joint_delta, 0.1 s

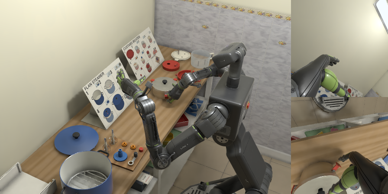R joints 52 52 -64 131 36 -91 -56, 449 -237 89, 73 -53 -43, -2 62 -79, 93, tips 15 -8 124, 23 98 127, 6 103 125, -10 40 66, -21 39 60. L joints 44 39 18 117 78 -68 74, 464 265 500, 33 -94 0, -92 -32 -24, 96, tips 15 12 123, 21 -106 124, 4 -106 125, -13 -107 122, -28 -104 102. Torso joints 441. Base. Camera -245 1531 1400, 36 -73 -58, -89 -45 1

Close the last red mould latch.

R481512493461481555479501t500500500i500504499m500500500r500500500l501500499 B500500500
